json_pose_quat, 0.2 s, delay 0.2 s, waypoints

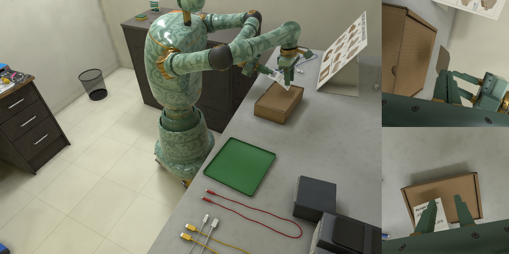R 643 -173 176, 14 -4 -99, -31 -95 0, 34. L 555 -100 166, 94 -16 -31, 31 -5 95, 0. Base. Camera 616 -1207 814, -31 68 -66, 94 32 -11
{"right": {"position": [0.643, -0.173, 0.176], "rotation": [0.010, 0.985, -0.155, 0.072], "gripper": 0.034}, "left": {"position": [0.555, -0.100, 0.166], "rotation": [0.449, 0.619, 0.522, 0.378], "gripper": 0.000}, "base": [0.000, 0.000, 0.000]}

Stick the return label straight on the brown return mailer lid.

{"right": {"position": [0.646, -0.173, 0.175], "rotation": [0.011, 0.984, -0.160, 0.078]}, "left": {"position": [0.545, -0.138, 0.160], "rotation": [0.486, 0.648, 0.467, 0.354]}, "base": [0.000, 0.000, 0.001]}
